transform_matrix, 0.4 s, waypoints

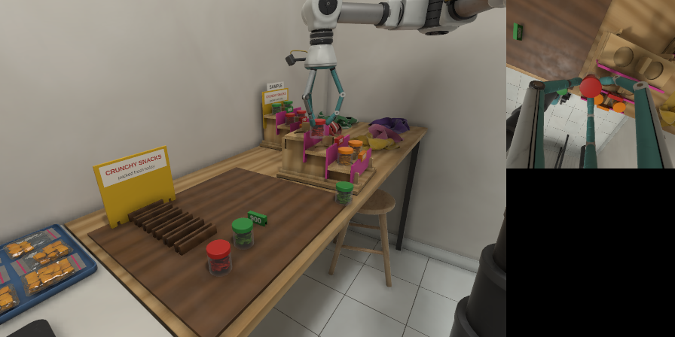R 466 -238 206, 1 0 -100, -8 -100 0, 39, tips 0 -25 199, 23 13 199, -22 13 199. Base. Camera 103 471 370, 62 -70 -36, -76 -64 -6
matrix: 0.997 -0.077 0.006 0.466 -0.077 -0.997 0.002 -0.238 0.006 -0.003 -1.000 0.206; gripper: 0.039; thumb: 0.000 -0.025 0.199; index: 0.023 0.013 0.199; middle: -0.022 0.013 0.199
base: 0.000 0.000 0.000

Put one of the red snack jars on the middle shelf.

matrix: 0.936 -0.353 0.001 0.477 -0.353 -0.936 0.003 -0.347 0.000 -0.003 -1.000 0.228; gripper: 0.024; thumb: 0.000 -0.009 0.194; index: 0.004 -0.001 0.192; middle: -0.003 0.000 0.192
